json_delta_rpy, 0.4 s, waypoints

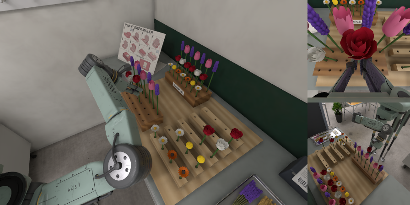R 708 263 184, 64 0 -77, 0 -100 0, 5. Base. Camera 549 -226 645, 31 60 -74, 88 -47 -2

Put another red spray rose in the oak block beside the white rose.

{"arm": {"position": {"x": 10.2, "y": 52.5, "z": -7.8}, "rotation": {"roll": 0.2, "pitch": -0.1, "yaw": 0.2}, "grip": 0.05}, "base": {"forward": 0.1, "left": 0.0, "turn_left": 0.0}}
